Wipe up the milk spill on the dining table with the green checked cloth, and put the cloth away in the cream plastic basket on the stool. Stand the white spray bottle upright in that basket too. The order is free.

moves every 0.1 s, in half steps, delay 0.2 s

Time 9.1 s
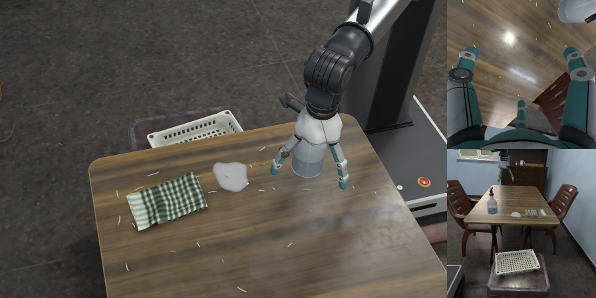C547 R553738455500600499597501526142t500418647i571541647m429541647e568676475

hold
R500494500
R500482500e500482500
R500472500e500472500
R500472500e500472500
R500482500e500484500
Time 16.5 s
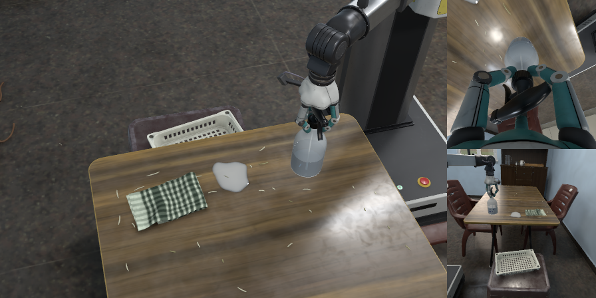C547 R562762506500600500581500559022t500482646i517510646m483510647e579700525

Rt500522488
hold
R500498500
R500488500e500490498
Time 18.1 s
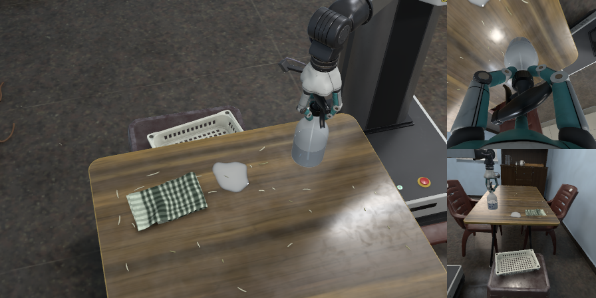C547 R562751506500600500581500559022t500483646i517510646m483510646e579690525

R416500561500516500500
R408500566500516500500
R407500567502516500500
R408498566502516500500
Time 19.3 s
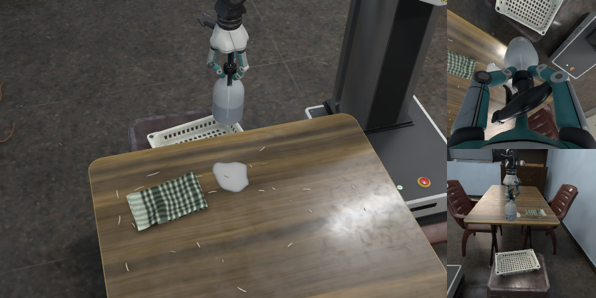C547 R508751545501600500595499530022t500483646i517510646m483510646e533690555

R408500566500516500500
R408498566502516500500
R412498564502514502500
R427498554500512502500
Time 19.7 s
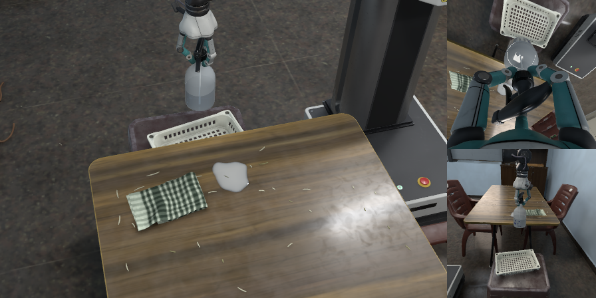C547 R489752559500600500598500518022t500483646i517510646m483510646e514690567

R447500538500508500500t500521489
R473500521500506500500
R491500507
hold
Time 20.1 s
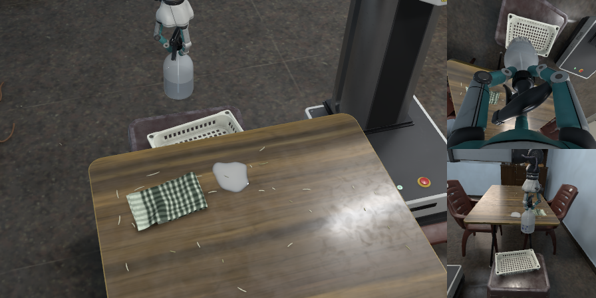C547 R475751570500600500599500511022t500483646i517510646m483510646e500690576

hold
hold
hold
R500500500
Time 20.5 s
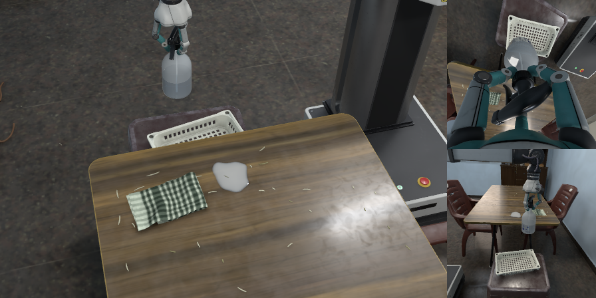C547 R475751570500600500600500510022t500483646i517510646m483510646e499690577

R500506500e500510498
R500516500e500520498
R500528500e500530498
R500536500e500538498
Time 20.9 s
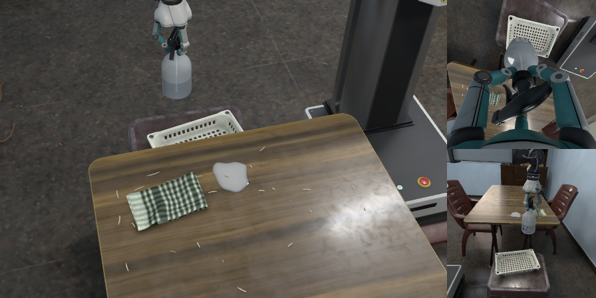C547 R475752570500600500600500510022t500483646i517510646m483510646e499690577

R500542500e500542500
R502550500e500544500
R502558500e500546500
R500558500i471483479e500546500
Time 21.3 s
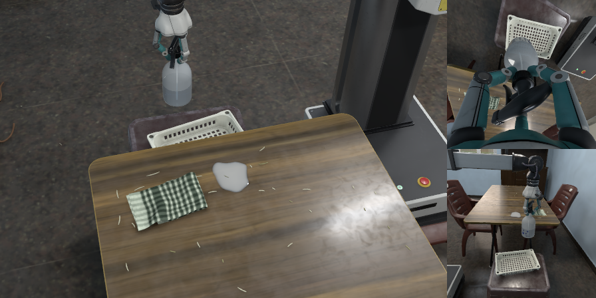C547 R475760570500600500600500510022t500483646i517510646m483510646e499697577

R500558500e498546498
R500556500e500546500
R502558500e500546500
R500558500e500546500
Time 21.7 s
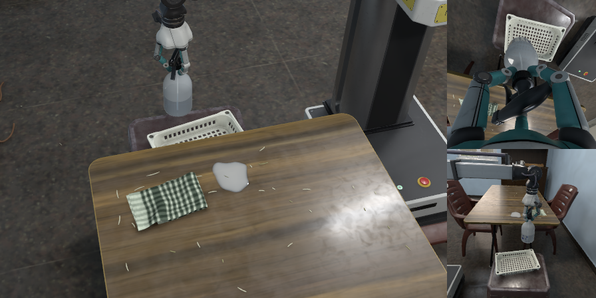C547 R475770570500600500600500510022t500483646i517510646m483510646e499707577

R500558500e500546500
R500558500e500546500
R500558500e500546500
R500558500e500546500
